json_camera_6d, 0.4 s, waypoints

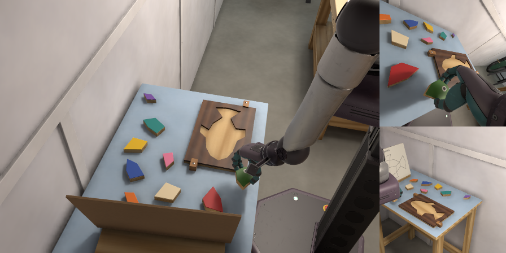R 168 140 1055, -2 71 71, -57 -59 57, 46, tips 15 16 124, 24 78 125, 6 77 125, -10 43 56, -22 41 51. Base. Camera 909, 1 -71 -71
{"arm": {"position": [0.168, 0.140, 1.055], "rotation": [-0.819, 0.394, -0.417, -0.573, -0.586, 0.573], "gripper": 0.046, "thumb": [0.015, 0.016, 0.124], "index": [0.024, 0.078, 0.125], "middle": [0.006, 0.077, 0.125], "ring": [-0.010, 0.043, 0.056], "little": [-0.022, 0.041, 0.051]}, "base": [0.000, 0.000, 0.000]}

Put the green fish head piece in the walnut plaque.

{"arm": {"position": [0.154, 0.116, 1.068], "rotation": [-0.530, 0.598, -0.602, -0.848, -0.382, 0.367], "gripper": 0.031, "thumb": [0.017, 0.033, 0.121], "index": [0.023, 0.067, 0.123], "middle": [0.006, 0.070, 0.123], "ring": [-0.010, 0.043, 0.055], "little": [-0.021, 0.041, 0.051]}, "base": [0.000, 0.000, 0.000]}
